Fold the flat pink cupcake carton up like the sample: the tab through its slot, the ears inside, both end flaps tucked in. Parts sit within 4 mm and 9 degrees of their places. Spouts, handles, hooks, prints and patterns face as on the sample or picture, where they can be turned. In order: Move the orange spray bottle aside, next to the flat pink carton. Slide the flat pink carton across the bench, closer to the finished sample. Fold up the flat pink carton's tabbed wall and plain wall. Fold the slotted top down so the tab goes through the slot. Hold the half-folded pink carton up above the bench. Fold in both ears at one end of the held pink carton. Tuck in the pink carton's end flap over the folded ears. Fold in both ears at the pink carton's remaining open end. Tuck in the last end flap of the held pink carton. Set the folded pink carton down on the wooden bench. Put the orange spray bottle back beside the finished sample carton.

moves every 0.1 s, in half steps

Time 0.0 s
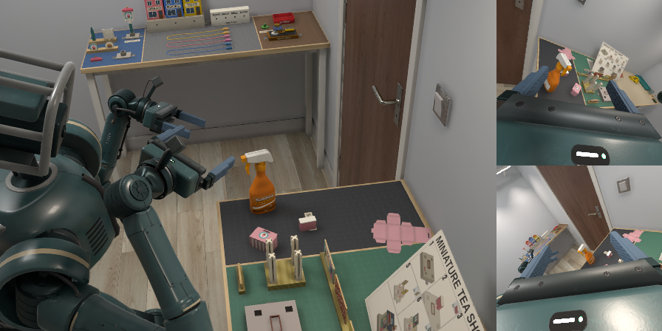C536 R472646469552514584580528446110e469697382 L456696559592525469478468408110e371748570

hold
hold
B500502499
B499505498
B499508498
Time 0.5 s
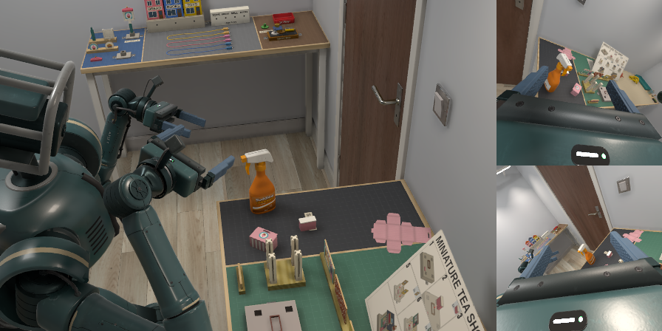C536 R472646470552514584579528446110e469697383 L456696560592525469477468408110e371748571

B499510497
B498511496
B498513495
B498516495
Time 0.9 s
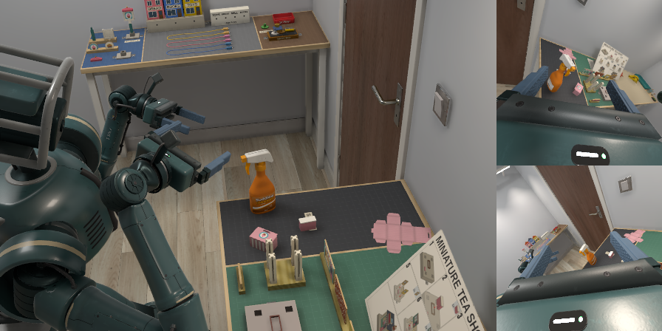C536 R470646474553514584579528445110e466697387 L455695564591525468476468408110e371748576

B497518494
B497520494
B497522493
B496524492
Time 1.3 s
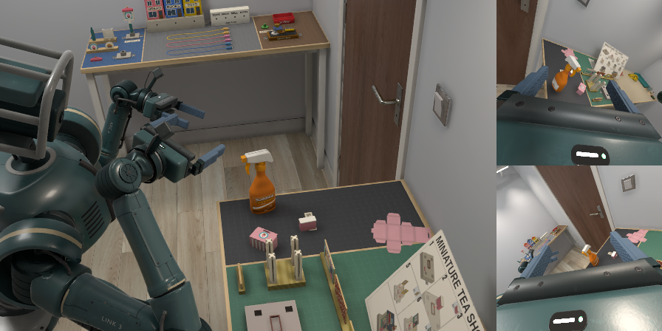C536 R467646481555514582578528444110e462697393 L454696571591525466474467409110e370748584

B496526491
B496527491
B496529490
B496531490
